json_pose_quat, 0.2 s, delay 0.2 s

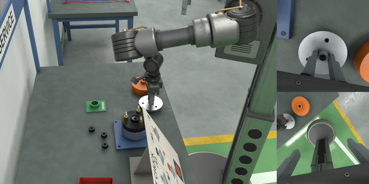R 301 -100 410, 0 0 -100, 0 -100 0, 110. L 375 154 43, 0 0 -100, 43 -90 0, 26. Base. Camera 130 1256 957, 21 -76 -61, -96 -29 3
{"right": {"position": [0.301, -0.100, 0.410], "rotation": [0.000, 1.000, 0.000, -0.001], "gripper": 0.110}, "left": {"position": [0.375, 0.154, 0.043], "rotation": [0.000, 0.976, 0.218, -0.002], "gripper": 0.026}, "base": [0.000, 0.000, 0.000]}

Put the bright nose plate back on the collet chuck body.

{"right": {"position": [0.300, -0.101, 0.410]}, "left": {"position": [0.378, 0.193, 0.139], "gripper": 0.000}}
